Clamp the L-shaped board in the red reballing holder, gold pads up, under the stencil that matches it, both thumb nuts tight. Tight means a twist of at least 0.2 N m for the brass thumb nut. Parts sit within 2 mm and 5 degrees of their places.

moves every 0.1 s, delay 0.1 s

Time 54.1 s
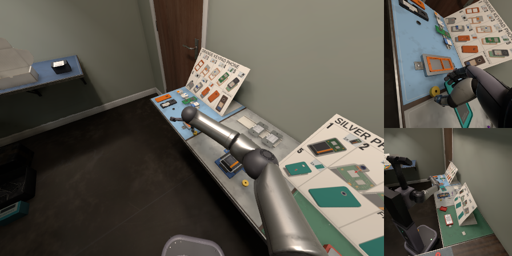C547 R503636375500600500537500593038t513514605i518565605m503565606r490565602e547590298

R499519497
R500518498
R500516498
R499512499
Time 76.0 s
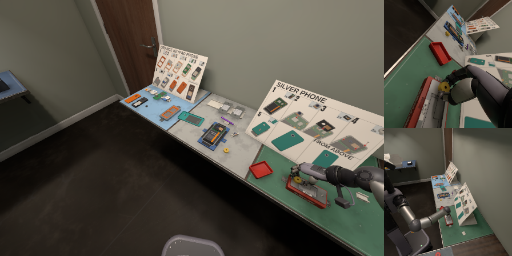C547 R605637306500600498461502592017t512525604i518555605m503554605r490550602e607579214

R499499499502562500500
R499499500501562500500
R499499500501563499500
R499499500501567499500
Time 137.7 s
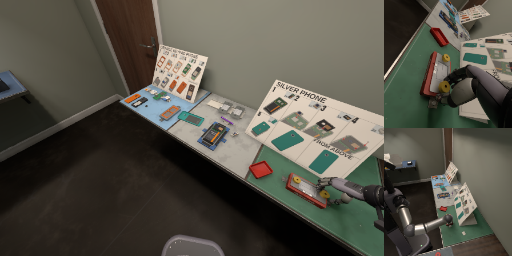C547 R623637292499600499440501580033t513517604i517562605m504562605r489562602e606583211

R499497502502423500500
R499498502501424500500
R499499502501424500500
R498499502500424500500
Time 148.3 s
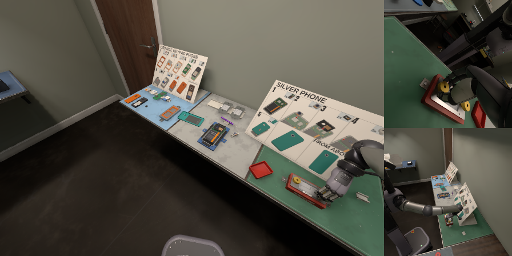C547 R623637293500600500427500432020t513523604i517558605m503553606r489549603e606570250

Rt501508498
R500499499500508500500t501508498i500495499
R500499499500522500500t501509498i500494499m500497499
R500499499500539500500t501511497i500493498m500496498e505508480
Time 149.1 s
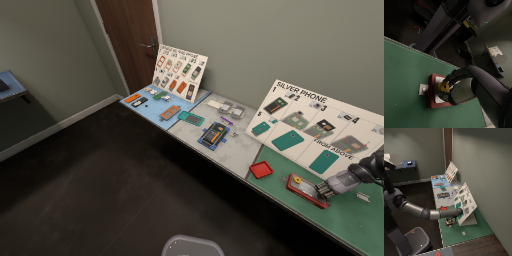C547 R623637293501600500400501492016t511525604i518556605m503553605r489549603e608573238

R499499499501576501500t504517495i499489497m500493498
R499500499501576501500t504516495e491536424
R498500499501577501500
R498499499501577500500
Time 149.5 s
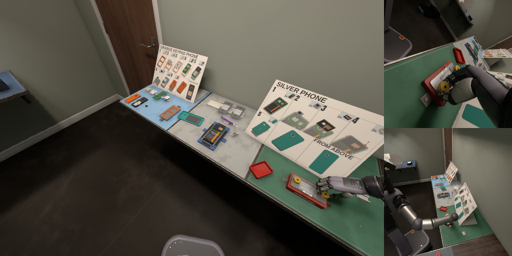C547 R623637293500600499424501565016t512525604i517556605m503552605r489549602e607583217

R499499499501577500500
R499499499502575500500
R499499499502571500500
R498499500502569499500e487506474
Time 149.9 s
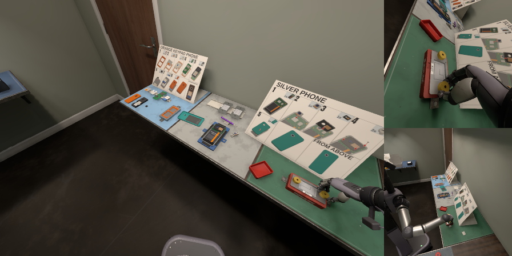C547 R623637292500600498493502600016t512526604i517556605m503552605r489549602e602588201

R498499500502569499500e492511489
R498499501501570499500
R498499501501573499500
R498499501501575498500
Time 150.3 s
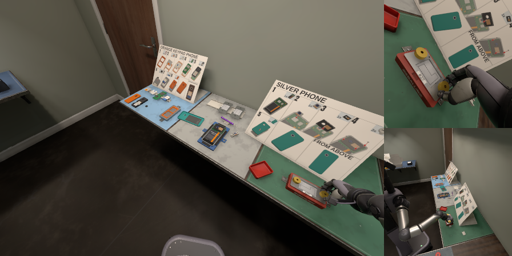C547 R623637292498600498560502580016t512526604i517556605m503552605r489549602e600590199

R498499501501576498500e519490544
R499499501501577497500
R499499501500576497500
R499499501499575497500
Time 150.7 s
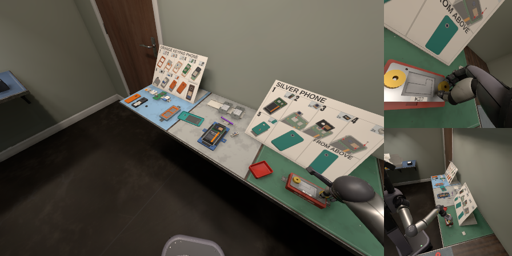C547 R622638293498600500599502514016t512526604i517556605m503552605r489549602e606586214

R500499501499568497500
R500499501499557498500
R500499501499539498500
hold
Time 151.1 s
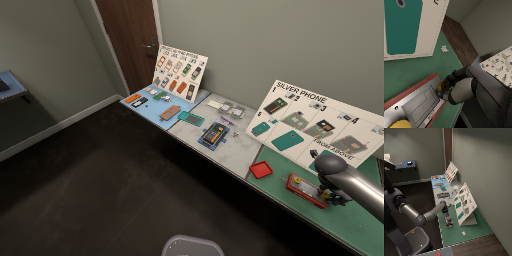C547 R623638292499600500588501452016t512525604i517556605m503552605r489549602e609575231

hold
hold
hold
hold
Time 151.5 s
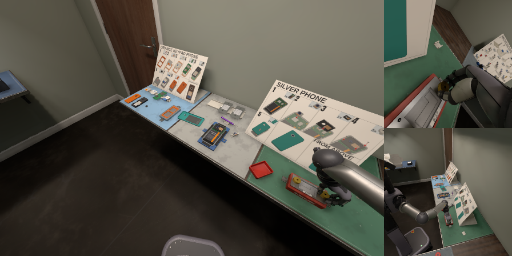C547 R623637292500600500583500445017t512524604i517556605m503553605r489549602e609573233

Rt502512497i500492498m501496499
Rt501503499i500498499m500499499
Rt500499500i500501500m500501500r500501500
Rt500498500i500503500m500502500r500503500
Rt500497500i500504500m500504500r500504500
Rt500496500i500505500m500506500r500506500
R499499500t501494500m500508500r500511500
Rt501496500i500502500r500509500
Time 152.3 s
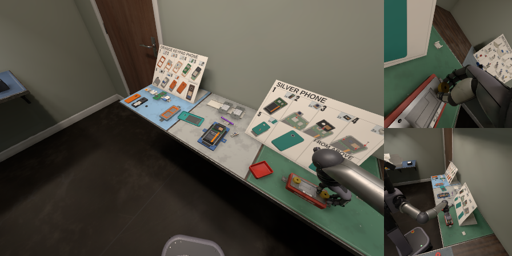C547 R623638292500600500584500445026t512520604i517561605m503557605r489554602e609573233

Rm501503500r500507500
hold
R499499500500497500500
R499499500500485500500
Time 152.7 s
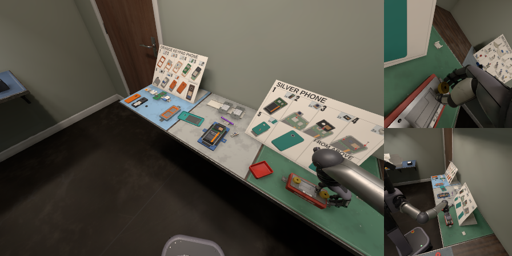C547 R623637292500600500584500445032t513517604i517562605m503562605r489562603e609573233

R499499500500469500500
R499499499500451500500
R499498499500438500500
R499497499500430500500
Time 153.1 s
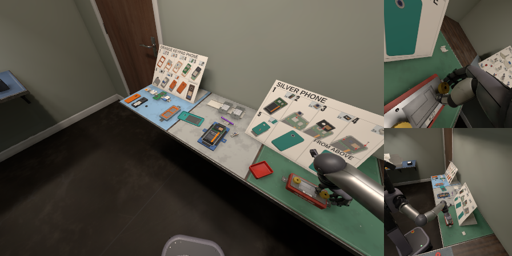C547 R623638292499600500597501475032t513517604i517562605m504562605r489562603e608580222

R499497499500426499500
R500497499501425499500
R500497499501424498500
R501497499501425498500
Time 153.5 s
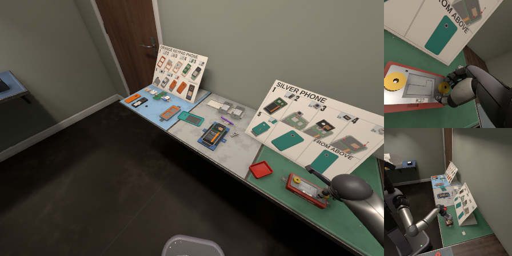C547 R622637293498600499588502548032t513517604i517562605m504562605r489562603e602592204

R501498499502426498500
R502498500502428499500
R502498501502428500500
R502498502502427500500e510495518
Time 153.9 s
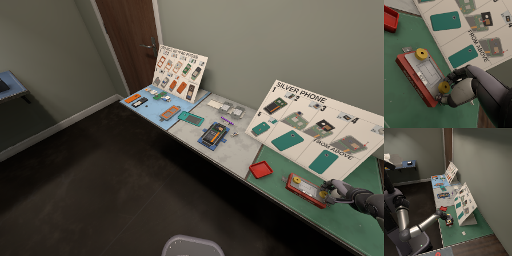C547 R622637292500600498529502596032t513517604i517562605m504562605r489562603e599592199

R501497502502426500500
R500497502502424500500
R499497502502424501500
R499497502502423501500
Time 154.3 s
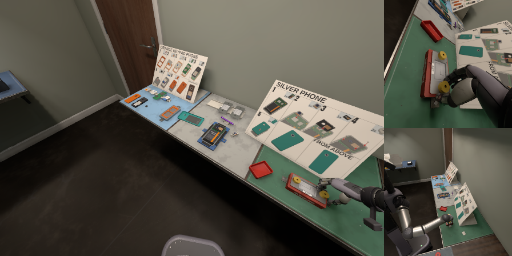C547 R623637292500600498455502589032t513517604i517562605m504562605r489562603e604588209

R499497502502424501500
R499497502501424501500
R499498502501424500500
R499499502501424500500
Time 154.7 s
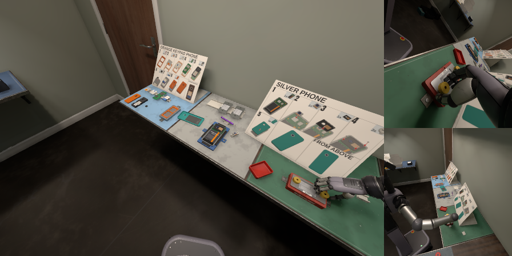C547 R623637292500600499405500530032t513517604i517562605m504562605r489562603e609575230

R498499502501425501500
R498500502500431501500
R498500501499440501500
R498500501499458500500
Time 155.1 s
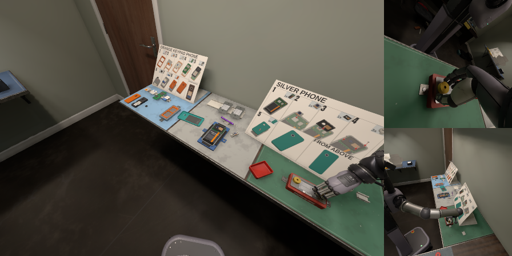C547 R623637292500600500410500456032t513517604i517562605m504562605r489562603e606569248

hold
R499499500500489500500
R499499499
hold
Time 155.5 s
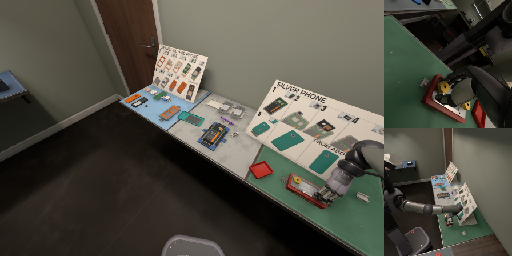C547 R623637293500600500426500432032t513517604i517562605m504562605r489562603e605568251

hold
Rt500504500i500497500m500496500r500496500
Rt500505500i500495500m500495500r500494500
Rt500505500m500495500
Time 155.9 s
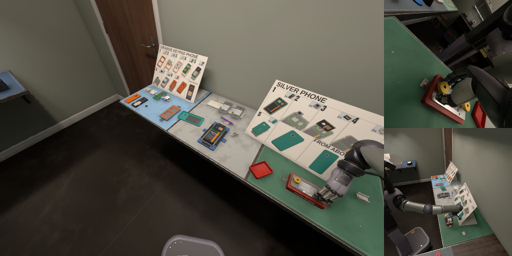C547 R623637293500600500427500432027t513520604i517560605m504559605r489559603e605568251

Rt500504500i500495500m500495500r500494500
Rt500504500i500495500m500495500r500494500
Rt500501500i500499500m500495500r500494500
Rt500499500m500494500r500494500
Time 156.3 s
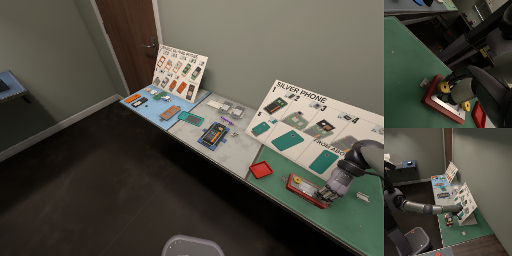C547 R623637293500600500427500432020t513522605i517556606m504554606r489552603e605568251

Rt500506499i500495499m500498499
Rt501512497i500492498m500498498
Rt501513497i500492498
R500499500500502500500t502513496i500492498m500497498
R499499500500513500500
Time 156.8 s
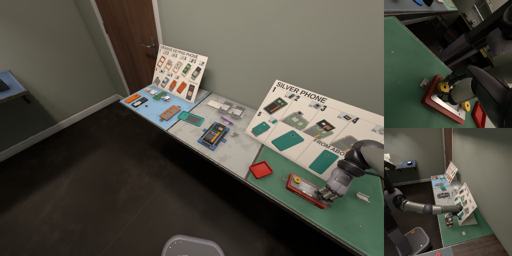C547 R623637293500600500427500432018t512524604i518555606m503554605r489548603e605568251

R499499499500528500500m500496499
R500499499500546500500t502511497
R500499499500560500500
R500499499500569500500t502512496i499491497m500496498
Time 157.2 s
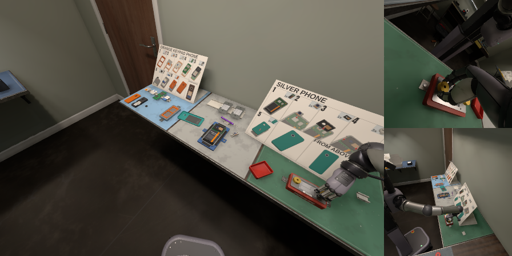C547 R623637293500600500410500456017t512524604i518556606m503554605r489548603e607569246

R500499498500574500500t503514496i499490497m500495498
R499500499501576500500t503516495i499489497
R499500499501576501500i499488496m501494498e496550421
R498500500501576501500i499487496
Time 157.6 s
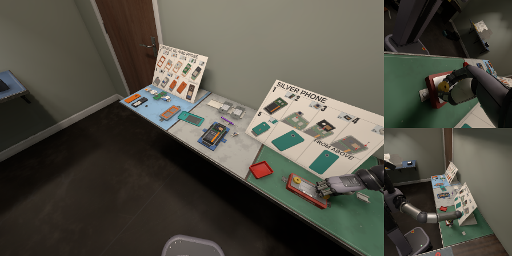C547 R623637292501600499404501529017t512525604i518556606m503554605r489548603e609579225

R499499499501576501500
R499499499501577500500
R499499499501577499500
R499499499501576499500e479514456
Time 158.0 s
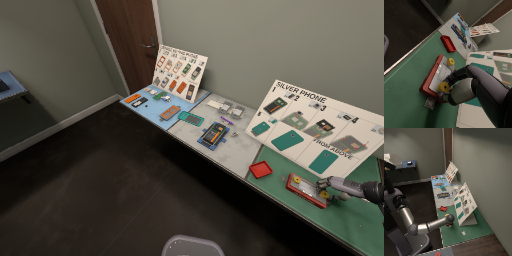C547 R623638293500600499453501588017t512524604i517555605m504553605r489548603e603590206

R499499499502574499500e483511469
R499499499502573499500
R498499500502572499500
R498499500502573499500e503503508
